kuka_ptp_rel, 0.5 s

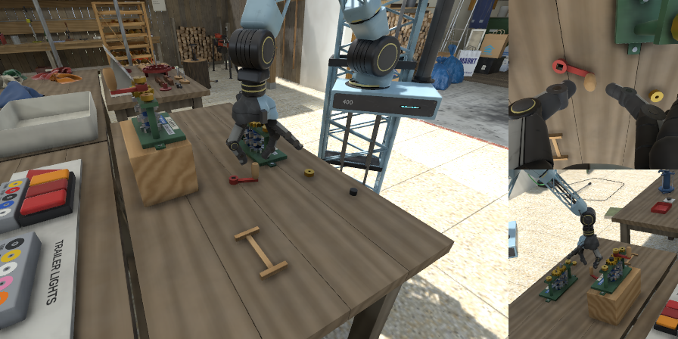R joints 45 30 21 115 -19 41 -145, 566 -274 87, -5 -1 -100, -69 72 3, 45, tips 0 -39 176, 30 125 157, 0 30 178, -30 124 157. Torso joints 450. Base. Camera 1179 -36 436, -79 -31 -52, -36 93 -2

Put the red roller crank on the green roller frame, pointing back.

PTP_REL {A1 1.05, A2 -0.51, A3 0.63, A4 1.08, A5 0.45, A6 -2.20, A7 -1.24}
GRIP(34.9)
SET_thumb({thumb_x 0.0, thumb_y 5.2, thumb_z -0.2})
SET_index({index_x 0.0, index_y 0.8, index_z 0.2})
SET_middle({middle_x 0.0, middle_y 1.5, middle_z 0.1})
SET_ring({ring_x 0.0, ring_y 0.6, ring_z -1.0})
